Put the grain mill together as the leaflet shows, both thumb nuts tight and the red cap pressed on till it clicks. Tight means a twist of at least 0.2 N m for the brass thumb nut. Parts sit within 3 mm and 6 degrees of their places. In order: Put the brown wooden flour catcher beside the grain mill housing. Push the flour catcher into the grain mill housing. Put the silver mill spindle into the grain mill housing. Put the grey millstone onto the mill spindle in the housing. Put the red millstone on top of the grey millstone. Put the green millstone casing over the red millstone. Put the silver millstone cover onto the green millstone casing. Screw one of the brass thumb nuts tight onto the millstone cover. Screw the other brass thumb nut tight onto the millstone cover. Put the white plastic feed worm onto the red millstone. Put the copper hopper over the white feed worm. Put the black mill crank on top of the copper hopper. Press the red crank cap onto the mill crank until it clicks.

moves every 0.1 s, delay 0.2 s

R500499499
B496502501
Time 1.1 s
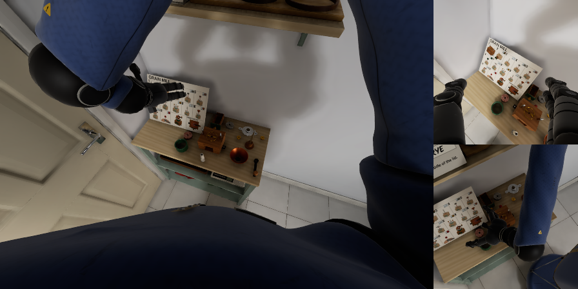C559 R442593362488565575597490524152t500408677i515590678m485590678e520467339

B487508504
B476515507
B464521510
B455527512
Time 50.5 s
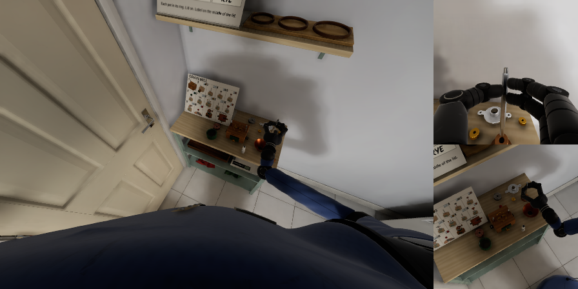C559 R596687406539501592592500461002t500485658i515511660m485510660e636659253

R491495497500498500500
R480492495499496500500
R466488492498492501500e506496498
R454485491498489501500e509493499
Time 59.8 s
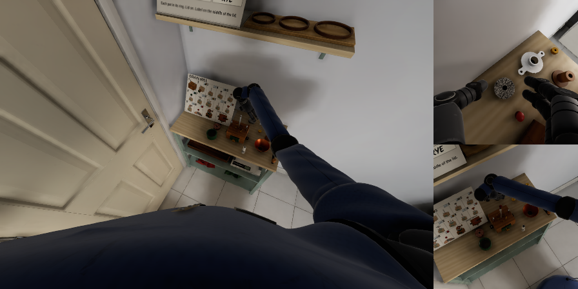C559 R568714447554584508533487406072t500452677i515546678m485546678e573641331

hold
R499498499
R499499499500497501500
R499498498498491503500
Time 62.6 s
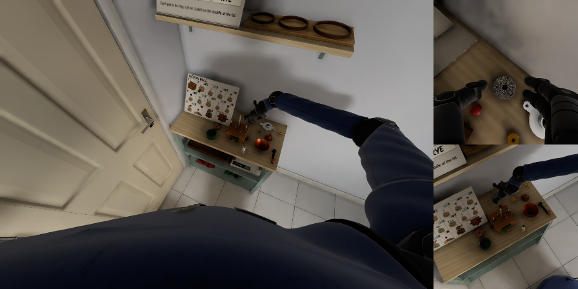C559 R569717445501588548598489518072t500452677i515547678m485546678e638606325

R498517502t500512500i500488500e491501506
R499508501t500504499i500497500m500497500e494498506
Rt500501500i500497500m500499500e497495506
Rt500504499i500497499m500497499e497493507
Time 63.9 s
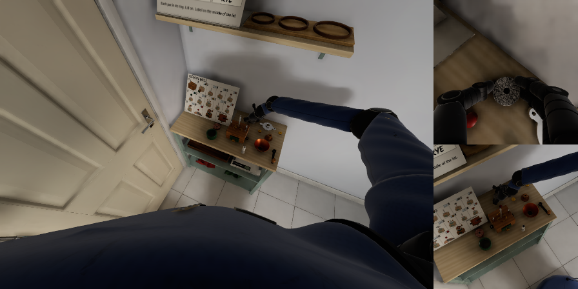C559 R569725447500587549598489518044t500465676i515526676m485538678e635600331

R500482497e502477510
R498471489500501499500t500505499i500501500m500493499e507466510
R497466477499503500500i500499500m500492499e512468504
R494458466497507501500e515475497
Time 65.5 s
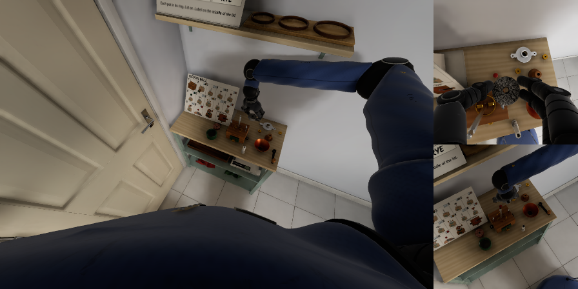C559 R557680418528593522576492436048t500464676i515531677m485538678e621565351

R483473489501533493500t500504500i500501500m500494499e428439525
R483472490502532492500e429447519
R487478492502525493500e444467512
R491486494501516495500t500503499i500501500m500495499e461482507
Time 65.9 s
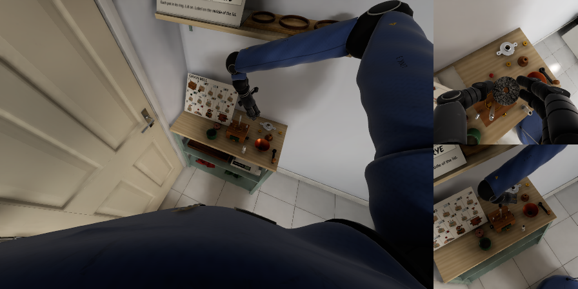C559 R551670413542591508541489409047t500464676i515530677m485538679e597539362

R496492497500508497500t500502499i500501500e478494504
Ri500502500m500496499
Ri500501500
Rt500505499i500499500m500494499
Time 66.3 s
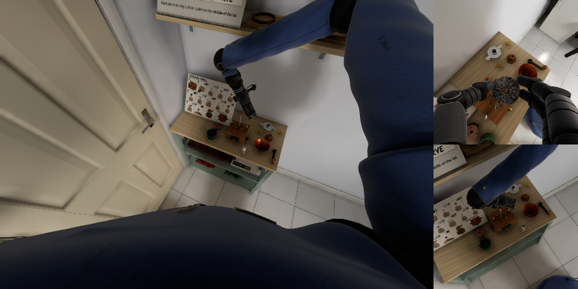C559 R549665411549587499516490402048t500464677i515532678m485538679e582528365

Rt500507499i500497500m500492499
Rt500508498i500496499m500491498
R498498498
R498499498t500505499i500499500m500493499
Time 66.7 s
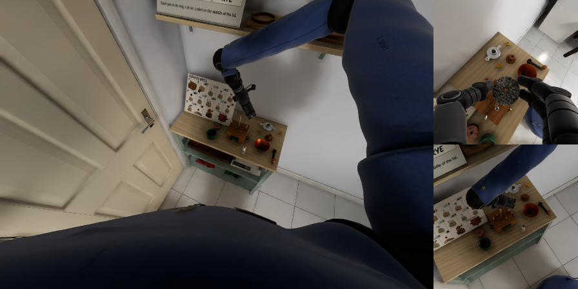C559 R548665411549587498515489402048t500464677i515531678m485538678e580529365

Rt500503500i500502501
Rt500502500m500494499
Ri500502500
Rt500502499i500502500m500495499
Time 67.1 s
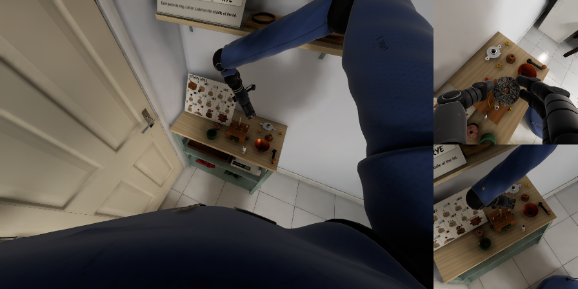C559 R548665411549587498515489402047t500465677i515530677m485539679e580529365

R492498500i500502500m500496499e489499502
R483498502e475492503
R475498503t500505499i500499500m500494499e464490504
R472500503t500507499i500497500m500492499e462490503
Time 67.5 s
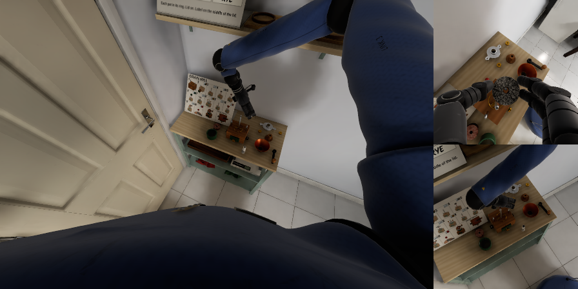C559 R547665411549587498515489402049t500464677i515532678m485538678e579528366

R478504502t500508498i500496499m500491498e469494502
R489508501e477500502
R496510500t500505499i500499500m500492499e487502501
R499509499t500503500i500502501m500493499e489502501
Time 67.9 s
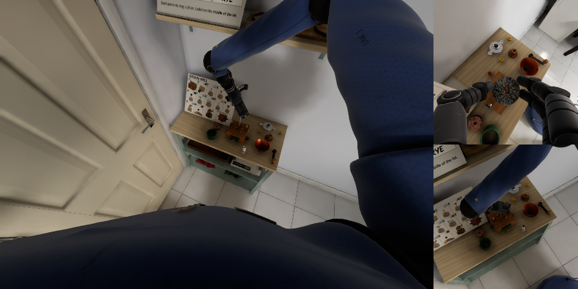C559 R538666413550587498515489402047t500465676i515530677m485538678e565523367

R499509498m500494499e492504501
R498508498t500502499i500502500
R498508499t500502499i500502500m500495499
R499508499i500502500
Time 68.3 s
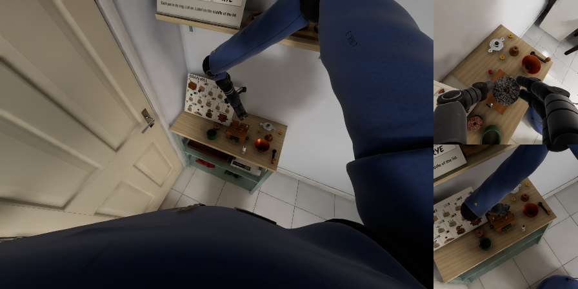C559 R537670413549587498515489402047t500464677i515530678m485538679e560523367

R499506499t500503500i500501500m500494499
Rt500506499i500498500m500492499
Rt500508499
hold
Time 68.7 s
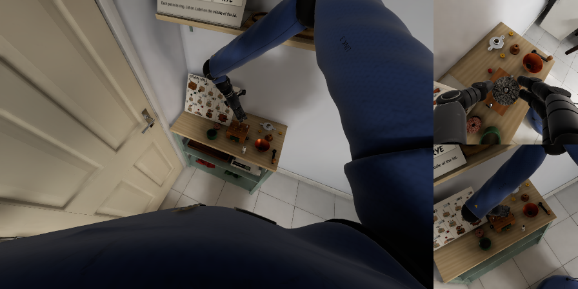C559 R537674413549587498515489402049t500464676i515532678m485538678e560526367

Rt500506499m500493499
Rt500503499i500501500m500494499
Rt500502499i500502500
R500498500m500495499
Rt500502500i500502500
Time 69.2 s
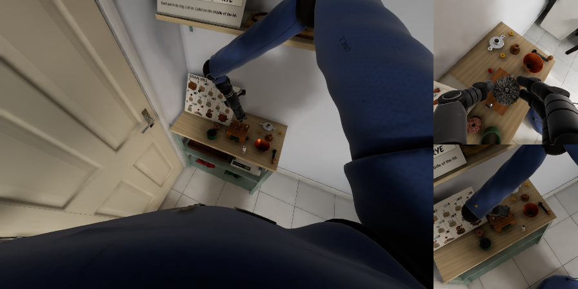C559 R537674413549587498515489402047t500465677i515530678m485539679e560526367

hold
Rt500504500i500499500m500493499
Rt500505499
R499501499i500499500
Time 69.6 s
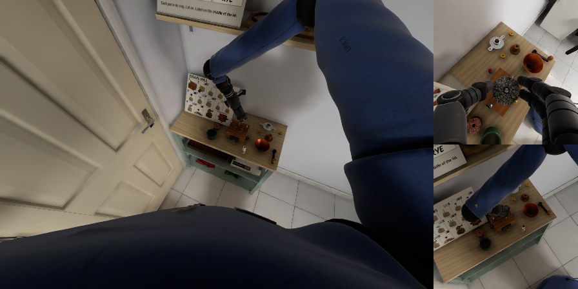C559 R537674413549587498515489402049t500464677i515532678m485538679e560526367

R499510499t500504499m500495499
R499521499t500503499i500501500
R499530498t500502499m500496499
R499533499i500502500
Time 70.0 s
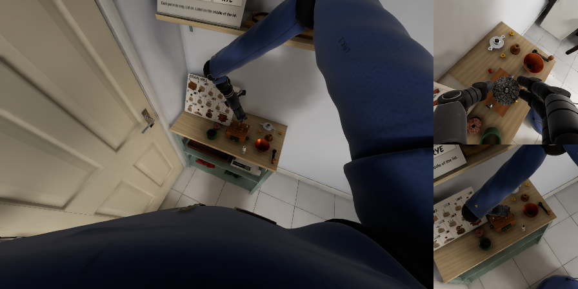C559 R538676413549587498515489402048t500464677i515531678m485538679e560528368

R499535499i500501500e491531503
R499534499t500505499i500499500m500494499e491529502
R498531498t500507499i500497500m500492499e490527501
R499528498t500508498i500496499m500492498
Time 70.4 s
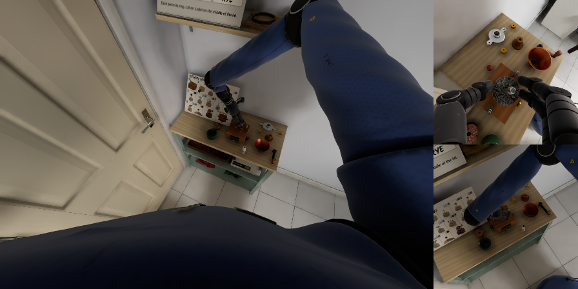C559 R538691413549587498515489402049t500463677i515533678m485538679e557540369

R499516500
R499510499t500505499i500500499m500493499
R499503498t500503500i500502501m500494499
Rt500502500
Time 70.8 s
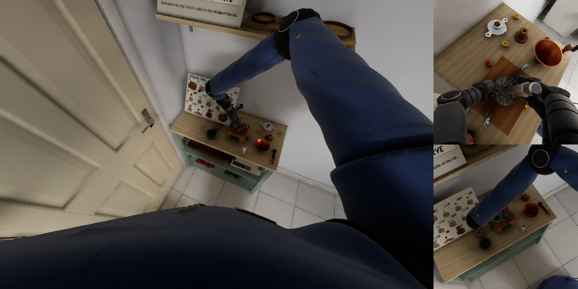C559 R538702413550587498515489402046t500465676i515529677m485538679e554548369

hold
Ri500501500
Rt500502500m500496500
Rt500501500m500499500
Rt500499500m500501500
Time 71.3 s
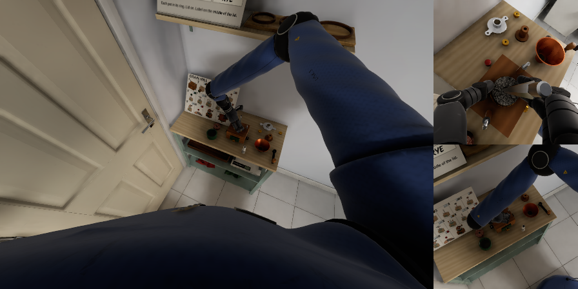C559 R538703413549587498515489402049t500463677i515532678m485539679e554549369

R499499499t500498500i500502500m500502500
Rt500496500i500504500m500504500
Rt500495500i500506500m500505500
Rt500489499i500512500m500508499
Rt500489499m500504499
Rt500490499
Rt500494500
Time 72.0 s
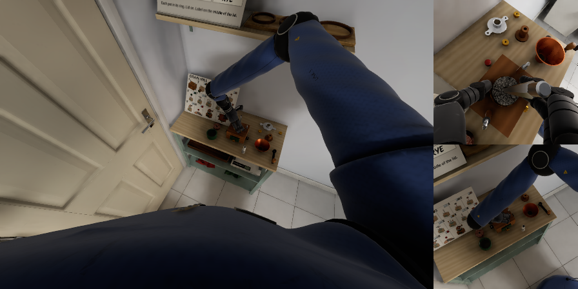C559 R538703413549587498515489402061t500458677i515538678m485544679e554549369

hold
hold
R499489500t500500501
R499479500
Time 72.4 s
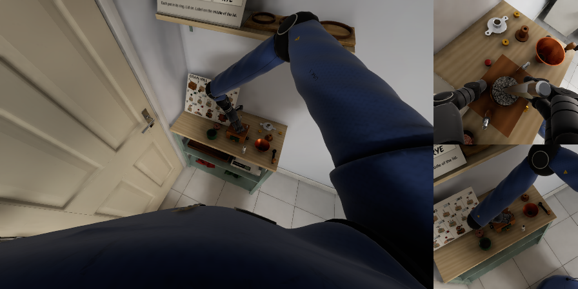C559 R538703413549587498515489402074t500449676i515545678m485546678e554549369

R498472499500501500500t500503500
R495472497500501501500t500501500
R487472495500499505500t500502500i500502500
R476473495499496508500
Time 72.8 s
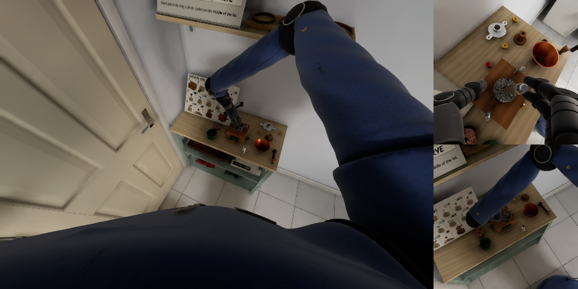C559 R537695413549587498515490402073t500450677i515545678m485546678e556543369

R463478497499488509500
R453485500500478508500t500501500e499489499
R450495505501469505500e495505501
R451505509502463501500e493519502
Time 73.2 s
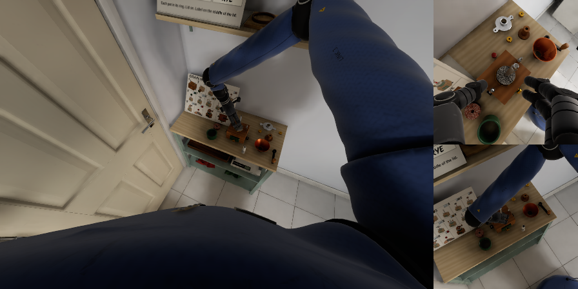C559 R525686412539592503528491404072t500451677i515546678m485546678e560534368

R455514512503461497500e487532503
R459522513505461494500e485536502
R466531517507462492500
R472540519509465491500
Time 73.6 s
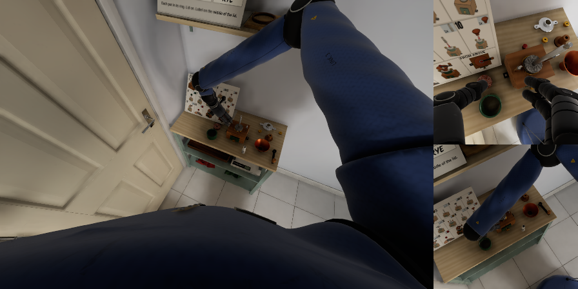C559 R506689417532592524573492432072t500452677i515547678m485546678e557539369

R481544520510471492500e514572497
R491544518509478494500e535581495
R504539515508484496500e535568493
R505528509507490498500e520543493
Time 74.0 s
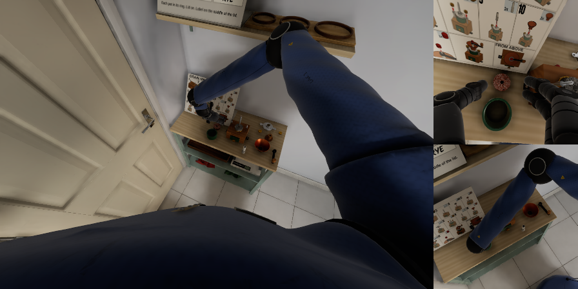C559 R496704425527585546594488469072t500452677i515547678m485546678e550554369

R502511504e512520496
hold
hold
hold
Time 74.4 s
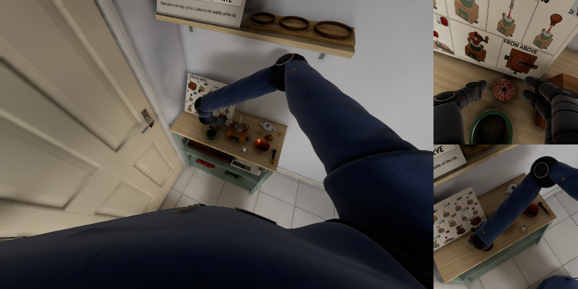C559 R496715429523581555597486480072t500452677i515547678m485546678e558574366

hold
hold
R500500500
R500500499
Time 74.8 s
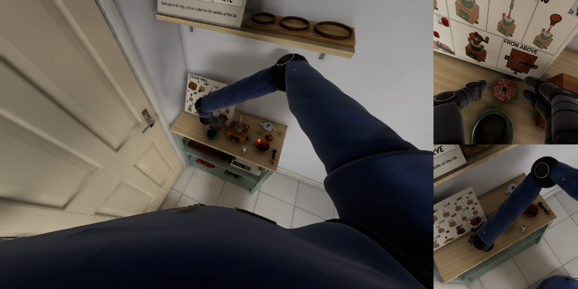C559 R496715429523580555597487480072t500452677i515547678m485546678e560574367

R500499499
hold
hold
hold
R500505499500499500500
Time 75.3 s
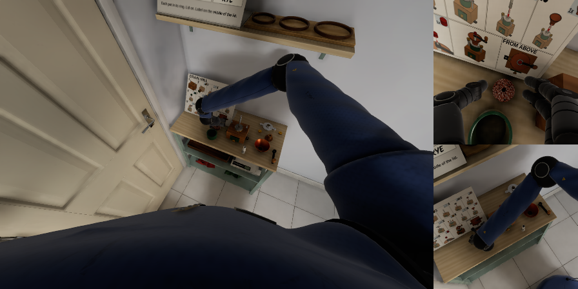C559 R497715430523580555597487480072t500452677i515547678m485546678e560574367

R500511499
R501516501
R500518502t500504500i500496500m500496500e501522495
R500517503t500512500i500488500m500488500e501522495
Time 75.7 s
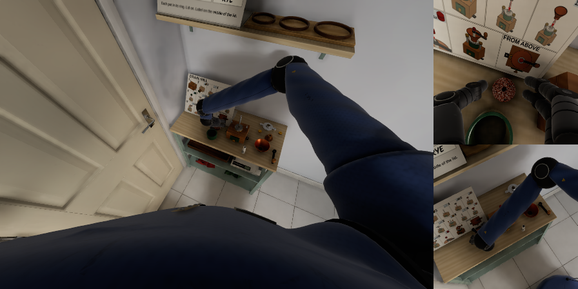C559 R497718430522581555597487481072t500452677i515547678m485546678e560576366

R501515501t500512500
R500507501t500502500i500498500m500498500
Rt500506499i500496500m500496500
Rt500510498i500493499m500491499
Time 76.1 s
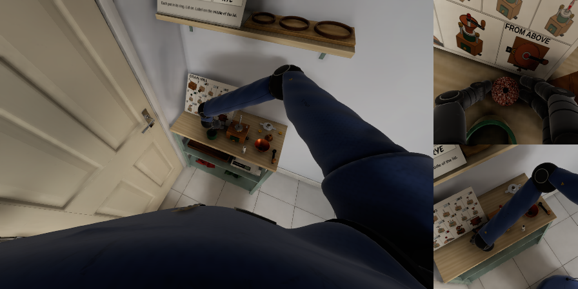C559 R497725431522580555597487480053t500462677i515537678m485538678e560582365

R500502499500500499500t500513497i500490498m500489498
hold
Rt500513497i500494499m500487497
Rt500512498i500497500
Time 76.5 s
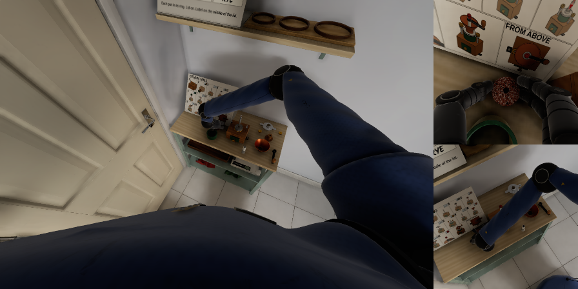C559 R497725431522580556597487480047t500464676i515530676m485537678e560583365

Rt500511498i500499500m500488498
Rt500509498m500489498
Rt500508499i500503501m500491499
R500499498t500506499i500504501m500492499
R500491498t500505499
R500480499m500492499
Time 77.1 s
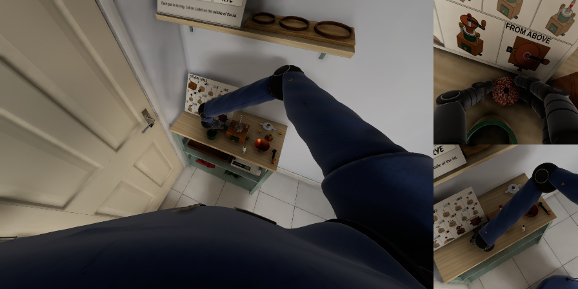C559 R497725431522580556597487481046t500464676i515527676m485538678e560583365

R500464499t500505499
R502452499500499499500m500491498
R505442498499497500500
R511437497499496500500
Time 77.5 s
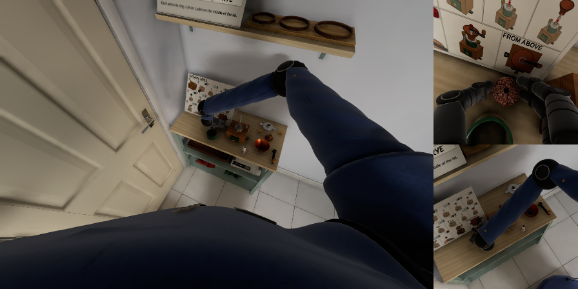C559 R498718431522580556597487481048t500464676i515530677m485538679e562578365

R517435496499493500500
R524437495499491500500
R532442493498487500500
R539447491498484500500
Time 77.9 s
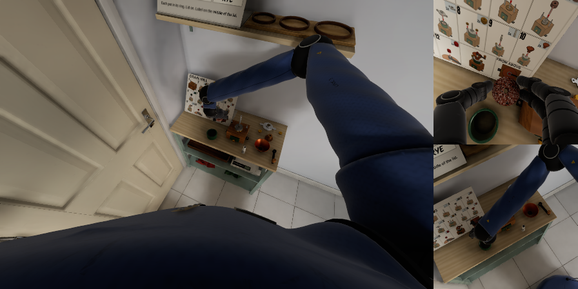C559 R502693430518581557598487487048t500464676i515530677m485538678e574559367

R544454490499482500500
R546460489500481500500
R544469489501482500500e574473465
R539478491502484501500t500506499e565481465
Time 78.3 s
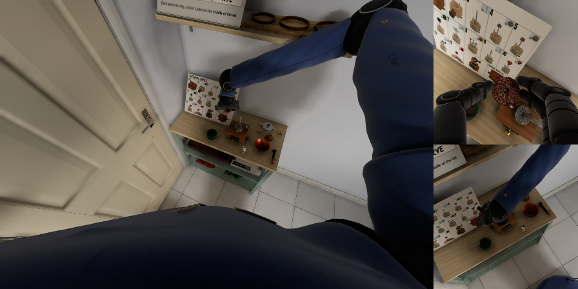C559 R517672427506581558599487509048t500464676i515530677m485537678e601538361

R527491494501488501500e547493473
R516502496500492500500
R506506498500496500500
hold
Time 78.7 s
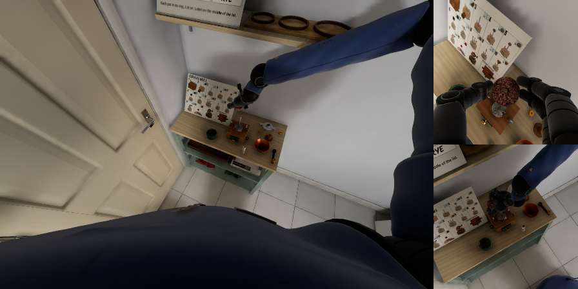C559 R532663424492580559594487530048t500464676i515530677m485538678e625529349

hold
R499497498
hold
hold
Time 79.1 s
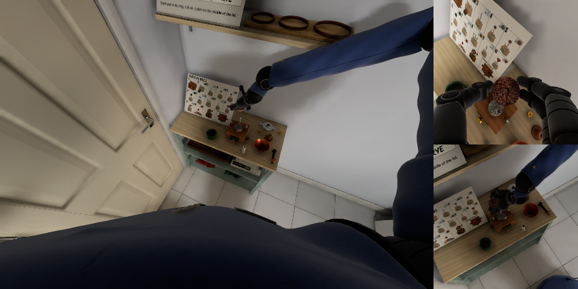C559 R534665423490580559593487533048t500464676i515530677m485537678e629530347

hold
R498498499
hold
hold
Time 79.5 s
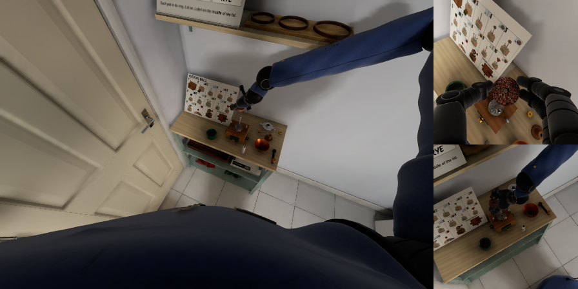C559 R534664423490580559593487533048t500464676i515530677m485537678e629530347

R498498499
hold
R499498495
R501498486
R503499479500501500500
